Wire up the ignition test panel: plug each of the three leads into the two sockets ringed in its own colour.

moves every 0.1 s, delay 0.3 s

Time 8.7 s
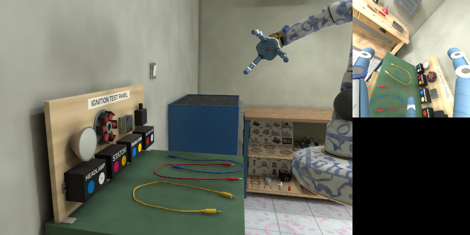C511 R572486494453525415412479543142t500418647i571541647m429541647e660448496

hold
B503504504
B509514515
B517528529
B523539540
B527545546
B527545546
B524539541
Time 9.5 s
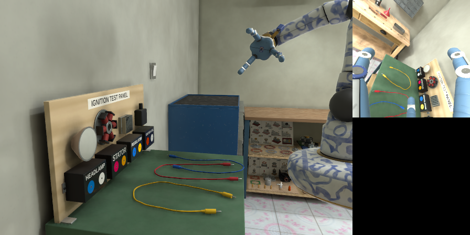C511 R563486484458525413410479537142t500418647i571541647m429541647e653448492

B518529531
B510517518
hold
hold
hold
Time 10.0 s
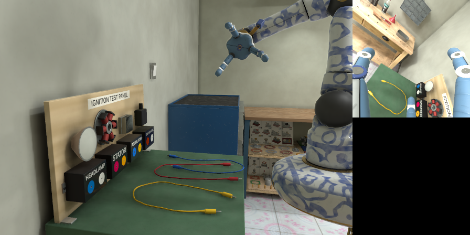C511 R541486455472525407405480523142t500418647i571541647m429541647e628448476

hold
hold
hold
R497510495t500503500i498499500m502499500
R493519491t500508500i493496500m507496500
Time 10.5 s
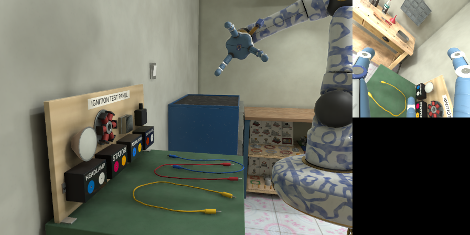C511 R541486455472525407405480523142t500418647i571541647m429541647e627448475

R495514493t500512500i490494500m510494500
R498505498t500511500i491495500m509495500
Rt500508500i491495500m509495500
R500500500t500506500i491495500m509495500
Rt500505500i491495500m509495500
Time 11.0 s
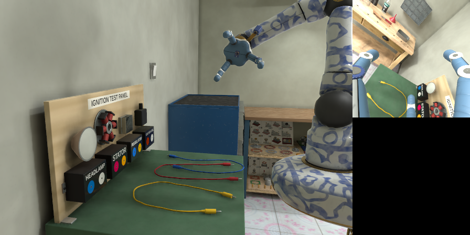C511 R539492452472524407405480523128t500428647i563536647m437536647e625448476

Rt500505500i491495500m509495500
R498500499502500499500t500506500i491495500m509495500
R494500497505499498500t500507500i491495500m509495500
R491500494508499497500t500508500i490494500m510494500e487494483
R487501492511498496500t500508500i490494500m510494500e481492475
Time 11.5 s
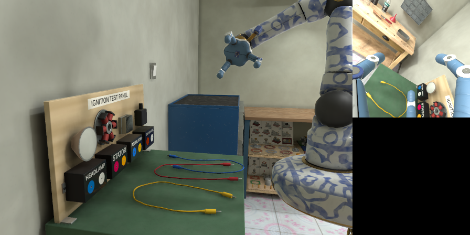C511 R539492452472525407405480523103t500437647i550529647m450529647e625448475

R483502489513498494500t500508500i490494500m510494500e476492471
R480504486515498493500t500508500i490494500m510494500e472494466
R477508482517497492500t500508500i489494500m511494500
R474513478519496490500t500511500i489494500m511494500
R472518475520495488500t500512500i489493500m511493500e457505456
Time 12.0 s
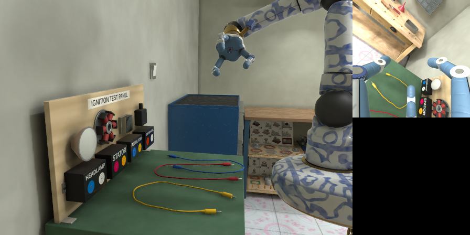C511 R533493448478545414403484517074t500449647i536521647m464521647e616445465

R470524472521495487500t500513499i489493499m511493499
R470532470521495487500t500513499i490494499m510494499
R470540469520494486500t500513500i494497500m506497500
R472547469519494484500t500512500i496498500m504498500
R476554470519494484500i499500500m501500500
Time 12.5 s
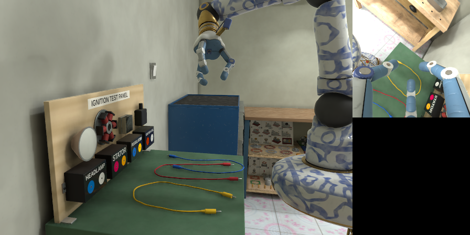C511 R518503435499577436400502504039t500466647i521512647m479512647e594446442

R481559473518494484500t500506497i490494495m510494495
R486562476516495484500t500502500i499500500m501500500
R490564479514495485500t500504499i494497498m506497498
R495564483512495486500t500511496i488493493m512493493
R500560487510496487500t500500501i503502501m497502501
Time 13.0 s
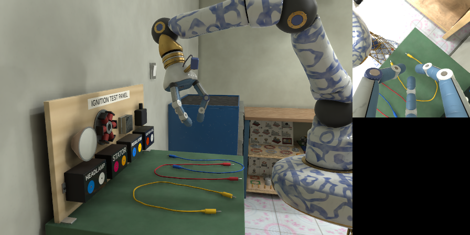C511 R506532420531590470405532498017t500480645i513507645m487507645e567465420

R503555490509497488500t500498502
R505548492507497489500
R506540494505498491500
R506532496504499494500i502501501m498501501
R505522498503499496500
